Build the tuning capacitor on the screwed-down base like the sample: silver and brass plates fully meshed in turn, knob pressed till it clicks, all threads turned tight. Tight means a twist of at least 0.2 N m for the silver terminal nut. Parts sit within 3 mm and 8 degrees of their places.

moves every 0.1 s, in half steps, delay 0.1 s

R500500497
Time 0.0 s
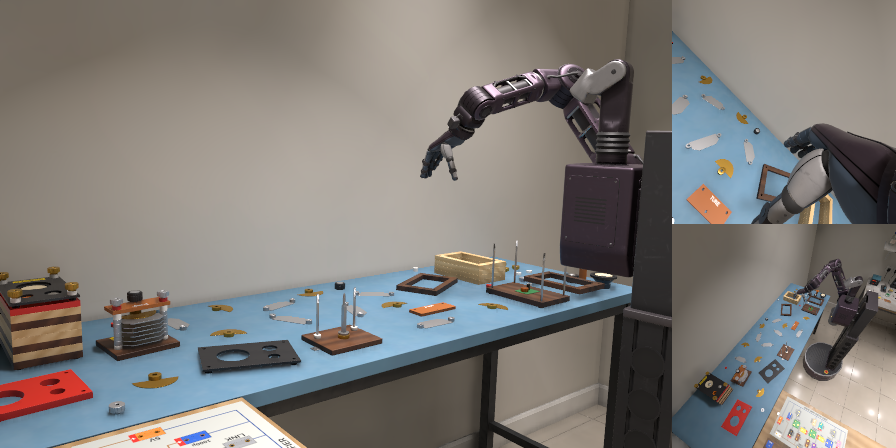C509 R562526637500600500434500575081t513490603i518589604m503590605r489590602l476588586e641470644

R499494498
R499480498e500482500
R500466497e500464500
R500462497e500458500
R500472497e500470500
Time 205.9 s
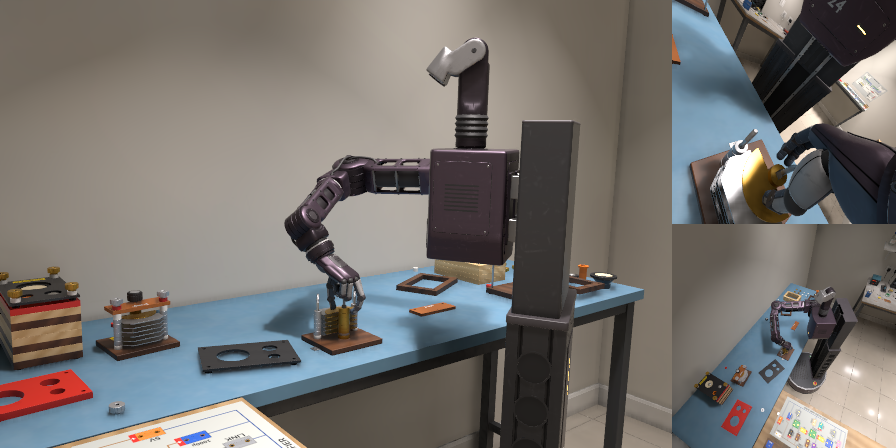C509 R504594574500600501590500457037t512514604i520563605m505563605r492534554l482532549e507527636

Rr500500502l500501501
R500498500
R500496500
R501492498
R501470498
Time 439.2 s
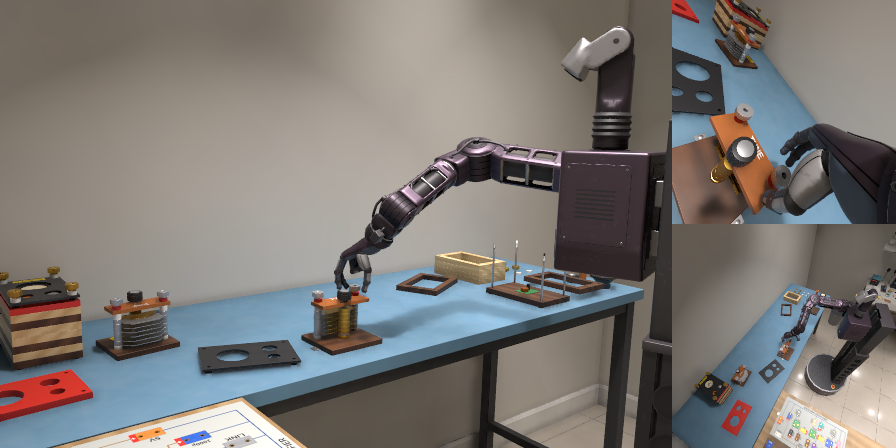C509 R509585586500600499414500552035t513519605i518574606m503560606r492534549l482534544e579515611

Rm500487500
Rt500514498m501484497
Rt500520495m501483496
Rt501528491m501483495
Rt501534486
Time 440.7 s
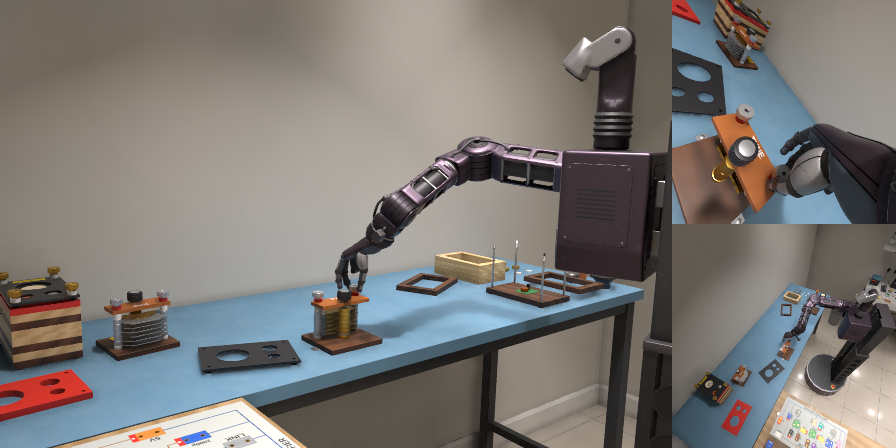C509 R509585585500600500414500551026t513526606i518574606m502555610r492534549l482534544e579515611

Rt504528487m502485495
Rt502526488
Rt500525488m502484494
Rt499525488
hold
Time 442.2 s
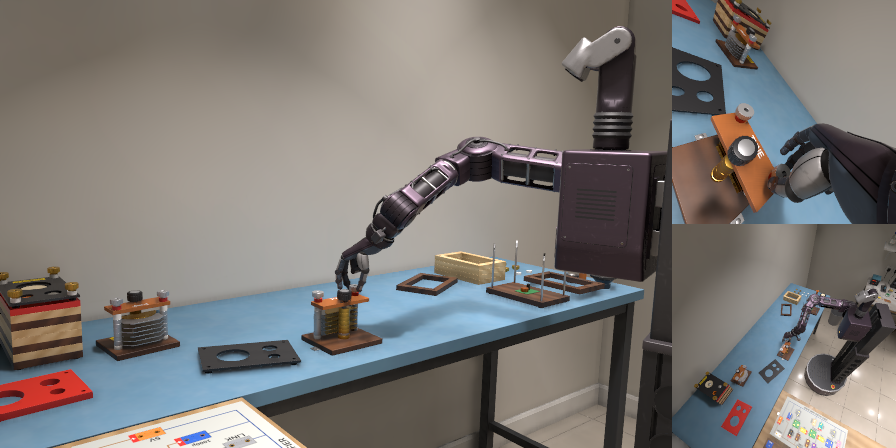C509 R509585585500600500414500551025t514528605i518574606m502557610r492534549l482534544e579515611

hold
hold
hold
hold
R493500504
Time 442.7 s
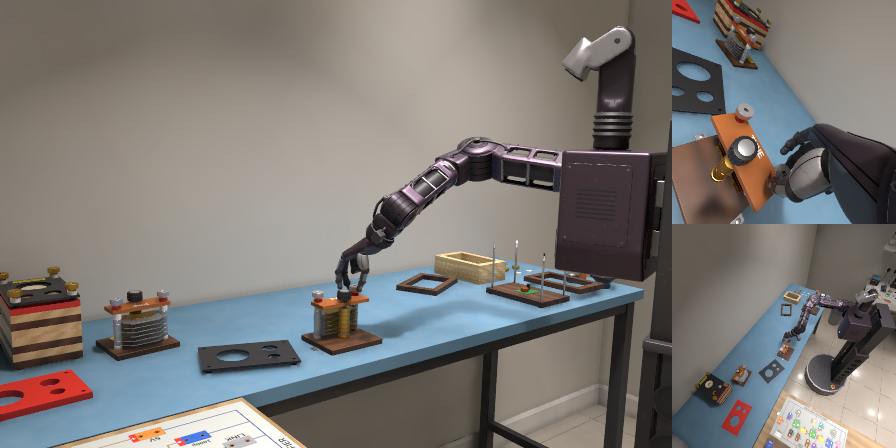C509 R509585585500600500414500551025t514528605i518574606m502557610r492534549l482534544e579515611

R490500506
R486500508
R486500508
R486500508
hold
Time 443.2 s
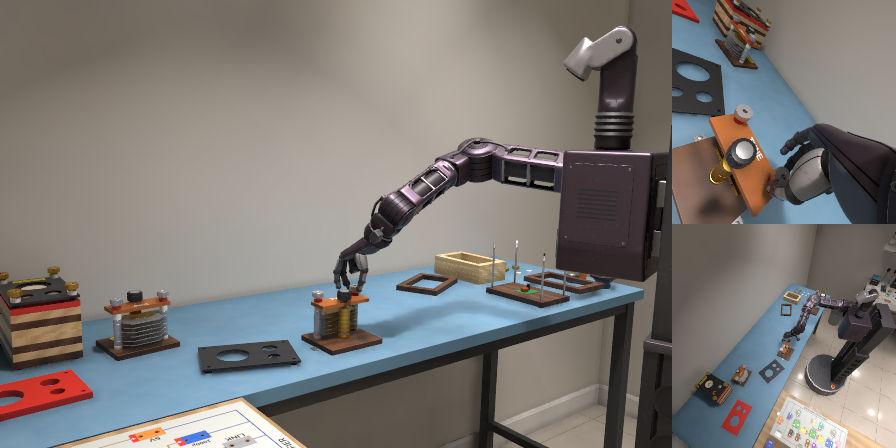C509 R508585586500600500414501551027t513524605i518574606m503553609r492534549l482534544e579515611

hold
hold
hold
hold
hold
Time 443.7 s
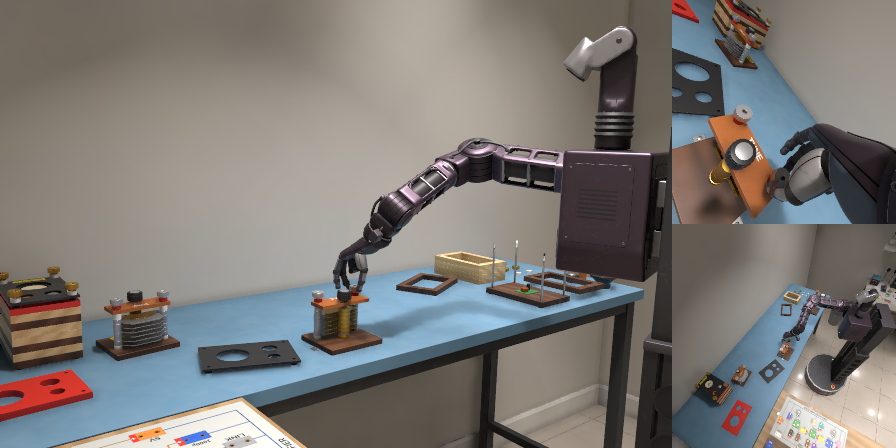C509 R508585586500600499414501552027t513523605i518574606m503552609r492534549l482534544e579515611

hold
R488500507
R484500509
R484500512
R482500513t503531488
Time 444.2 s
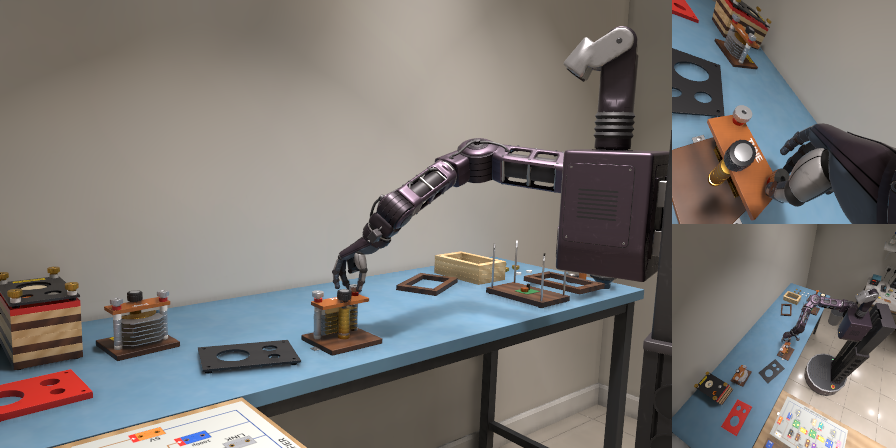C509 R507585586501600499414501551029t513521606i518574606m503550608r492534549l482534544e579516611

Rt502532488
Rt501533488
Rt499534487
Rt498534487
Rt497535487
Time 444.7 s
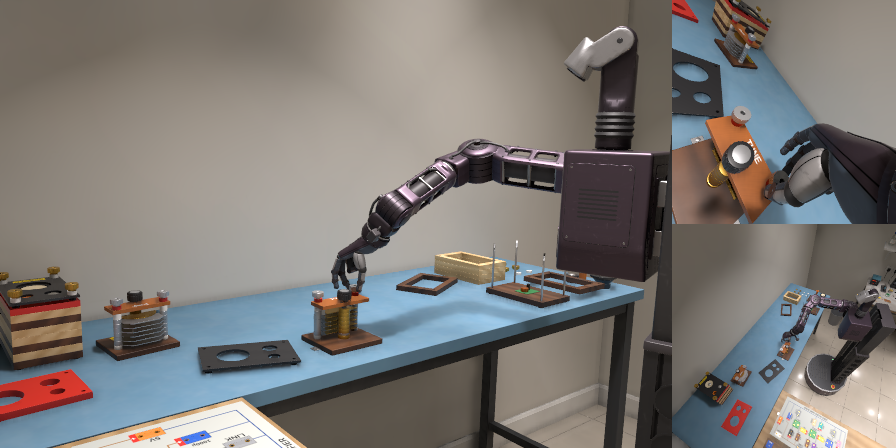C509 R507585586501600499414501551030t513519606i518574606m503549608r492534549l482534544e579516611

hold
hold
hold
hold
hold
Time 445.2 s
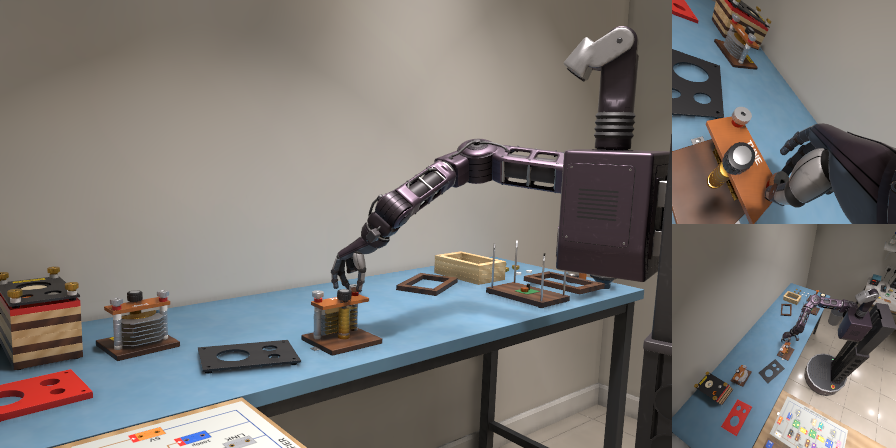C509 R507585586501600499414501552030t512519606i518574606m503549608r492534549l482534544e579516611

hold
R488502511503500501500
hold
hold
hold
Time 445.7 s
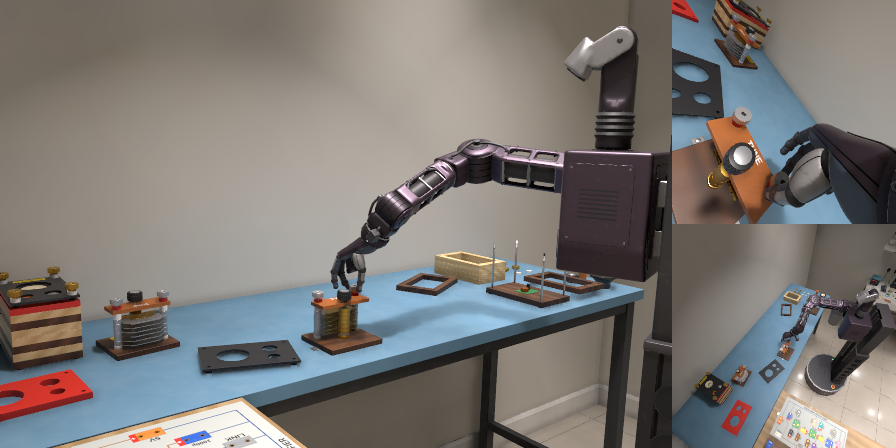C509 R507585586501600500414501551030t511519606i518574606m503549608r492534549l482534544e578516610

hold
hold
hold
hold
hold
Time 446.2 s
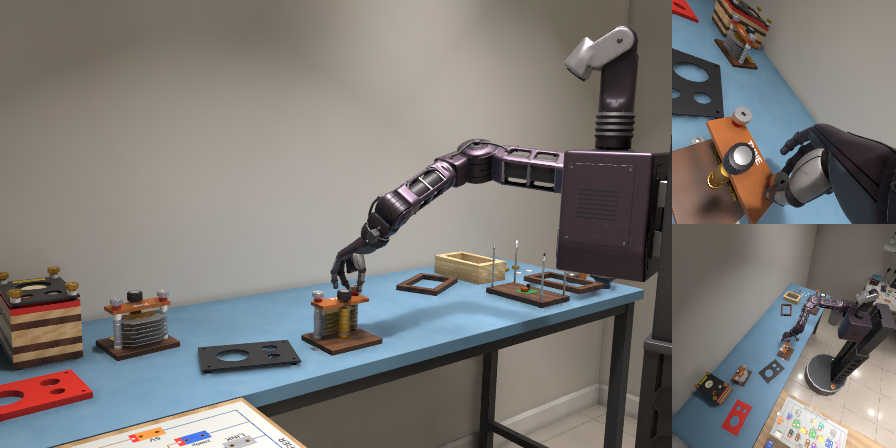C509 R507585586501600500414501551030t511519606i518574606m503549608r492534549l482534544e578516610

hold
hold
hold
hold
hold
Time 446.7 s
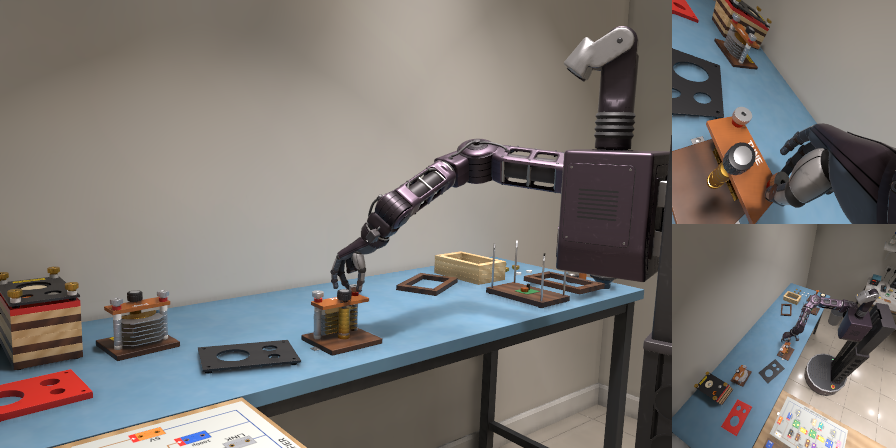C509 R507585586501600500414501551030t511519606i518574606m503549608r492534549l482534544e578516610

hold
R485500515
R482500517
R479502519
R477502520e501510502
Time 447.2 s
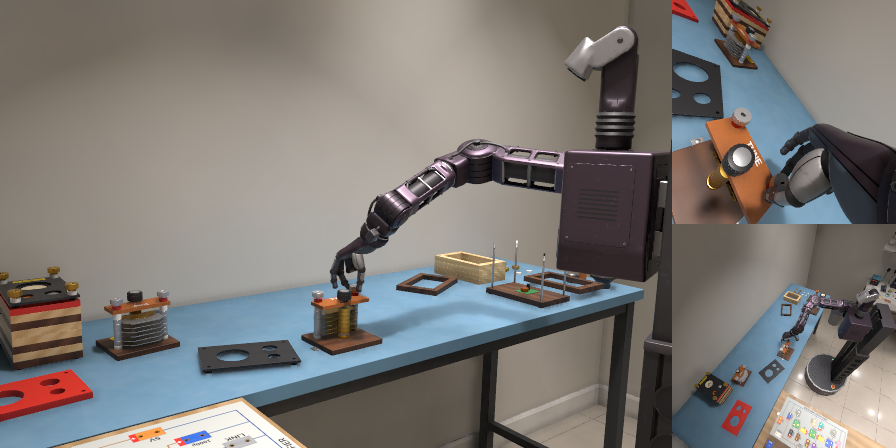C509 R506585586501600499414501551031t511516606i518574606m503546607r492534549l482534544e578517610

Rt504537488m501491497e502510503
Rm501490496
Rt503540487
Rt493525491m500496498
Rt499508495m500498499
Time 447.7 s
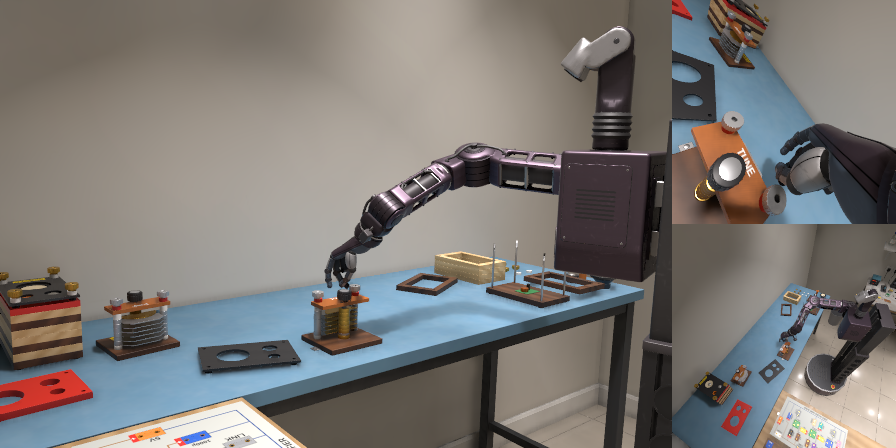C509 R503586589501600500415501552000t515548597i518574606m504537603r492534549l482534544e578518610

hold
R503496494t501505497
R503498494t500504497
R502498495
hold
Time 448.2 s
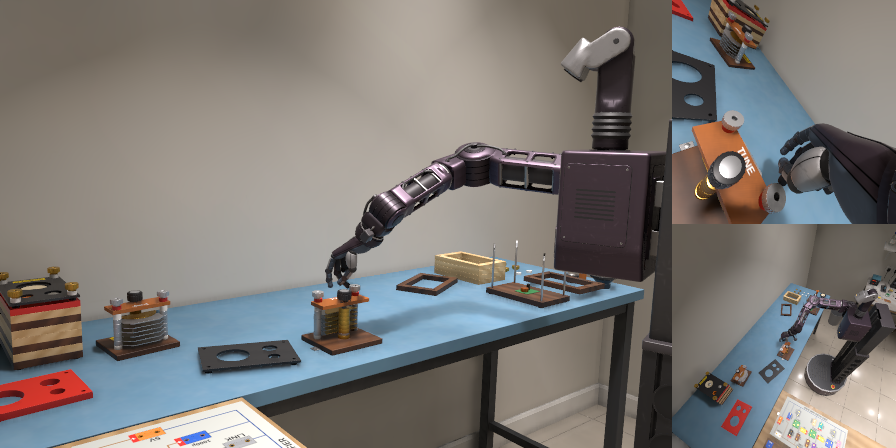C509 R504585588500600500414500552000t516551595i518574606m504536603r492534549l482534544e578518610

hold
hold
hold
hold
R500482500
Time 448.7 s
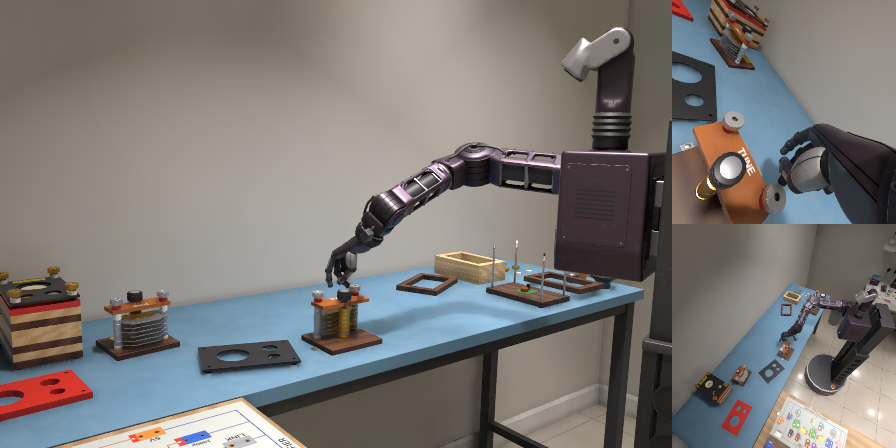C509 R504585588500600500414500552000t516551595i518574606m504536603r492534549l482534544e578518610

R500466500
R509466495500492500500
R519476489500484500500
R528486484500478500500
R532490484500476500500
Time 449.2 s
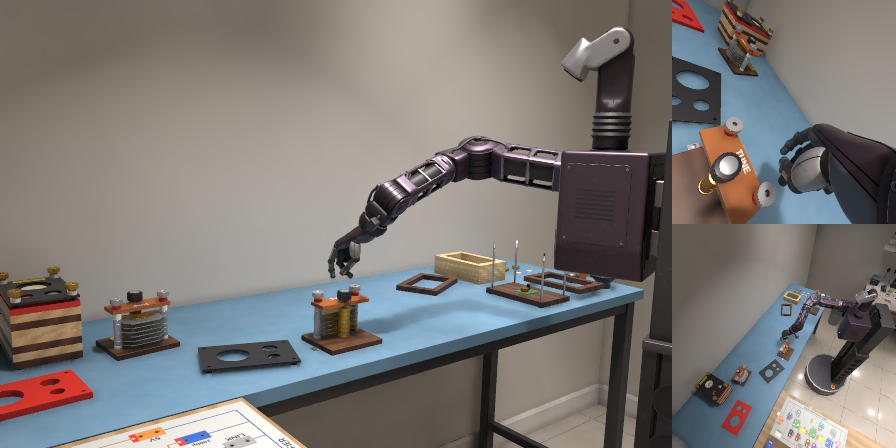C509 R507579587500600500410500543000t516551595i518574606m504536603r492534549l482534544e581513614

R523494487500484500500
hold
R503500496500498500500
hold
hold
